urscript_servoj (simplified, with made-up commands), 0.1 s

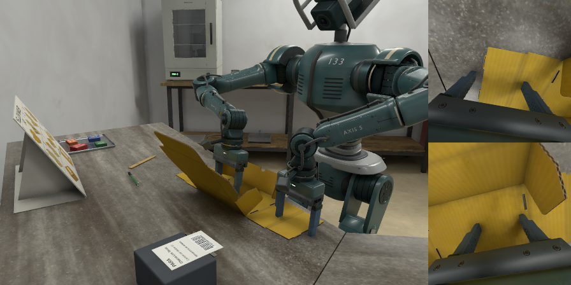R joints 78 25 -96 101 69 -79 76, 444 -55 16, 15 1 -99, 4 -100 0, 79. L joints 97 48 -119 106 89 -62 60, 433 216 15, 2 -6 -100, 5 -100 6, 95. Torso joints 457. Base. Camera 1037 750 466, -54 -79 -30, -82 57 -1
right: servoj([1.3618, 0.4345, -1.6737, 1.7589, 1.2050, -1.3862, 1.3320])
right: rq_move(71)
left: servoj([1.6885, 0.8367, -2.0839, 1.8566, 1.5485, -1.0861, 1.0458])
left: rq_move(36)
set_torso([0.457])
set_base([0.000, 0.000, 0.0000])

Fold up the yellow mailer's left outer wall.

right: servoj([1.3445, 0.4271, -1.6869, 1.7404, 1.1923, -1.3686, 1.3277])
right: rq_move(70)
left: servoj([1.6740, 0.8128, -2.0716, 1.8474, 1.5560, -1.0727, 1.0570])
left: rq_move(38)
set_torso([0.455])
set_base([0.000, 0.000, -0.0002])
